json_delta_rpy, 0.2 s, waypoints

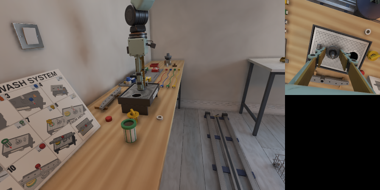R 676 -399 917, 0 0 -100, -14 99 0, 56. Base. Camera 426 307 1162, 31 -87 -39, -95 -30 -7

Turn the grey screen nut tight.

{"arm": {"position": {"x": 0.3, "y": -0.5, "z": 0.5}, "rotation": {"roll": -0.2, "pitch": 0.0, "yaw": -0.6}, "grip": 0.38}, "base": {"forward": 0.0, "left": -0.1, "turn_left": 0.0}}
